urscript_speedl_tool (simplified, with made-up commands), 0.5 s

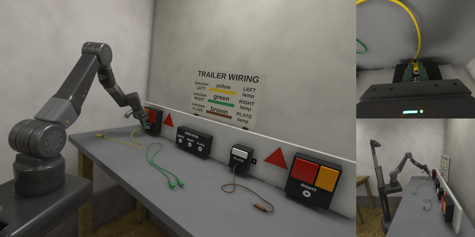R -189 367 1215, 32 88 36, -75 0 66, 14. Base. Camera 436, 3 23 97, 99 -12 0

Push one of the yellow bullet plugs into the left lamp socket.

speedl(in_tool([-0.038, 0.000, 0.019, 0.00, 0.00, 0.00]), a=5)
rq_move(255)
set_base([0.000, 0.000, 0.000])
